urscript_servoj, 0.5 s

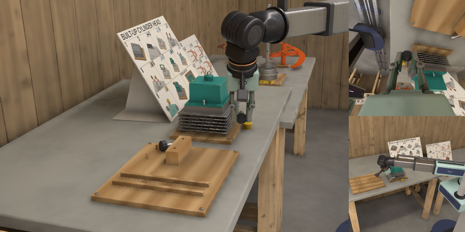R joints -59 91 142 142 -13 -104 132, 448 569 80, 8 -31 -95, 96 27 -1, 22. Torso joints 604. Base. Camera 209 1633 446, 34 -88 -32, -94 -35 -4
servoj([-1.0340, 1.5897, 0.142, 0.142, -0.2305, -1.8148, 2.3023])
rq_move(196)
set_torso([0.604])
set_base([0.000, 0.000, 0.0000])

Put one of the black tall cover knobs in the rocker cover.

servoj([-0.9970, 1.6540, 0.118, 0.118, -0.1603, -1.6381, 1.4202])
rq_move(255)
